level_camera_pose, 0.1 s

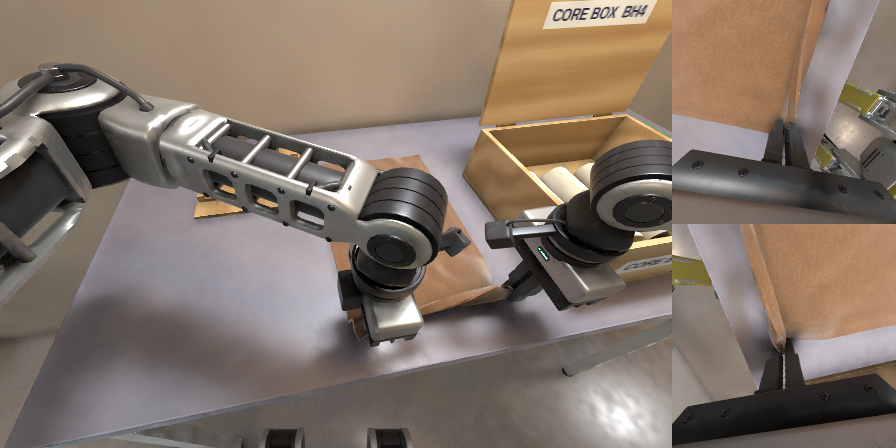R 258 366 193, 0 100 6, -18 -6 98, 5. L 47 366 154, -2 100 5, 18 5 -98, 6. Base. Head 0 49. Camera 399, 0 75 66, 100 0 0
R565591298500600506482494598005 L512592289498600505518505402006 B500500500 E500500

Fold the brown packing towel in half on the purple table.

R565592297500600505482495598016 L512592288499600504518504402016
